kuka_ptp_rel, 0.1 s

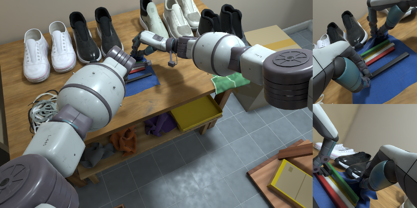R joints 81 5 -99 12 26 33 66, 1021 -25 816, 44 48 -76, 65 41 64, 0, tips 21 47 155, 30 62 155, 6 60 155. L joints 80 24 -82 64 39 -49 52, 907 85 793, 2 0 -100, -100 6 -2, 6, tips 22 -43 153, 30 -70 154, 5 -69 154. Torso joints 520. Base. Camera 310 221 1495, 50 -25 -83, -43 -90 1

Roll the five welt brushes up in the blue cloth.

R: PTP_REL {A1 -0.04, A2 -0.24, A3 -0.10, A4 -0.54, A5 -0.06, A6 0.27, A7 0.21}
L: PTP_REL {A1 -0.27, A2 0.56, A3 0.17, A4 1.29, A5 -2.25, A6 0.43, A7 1.53}
L: GRIP(0.0)
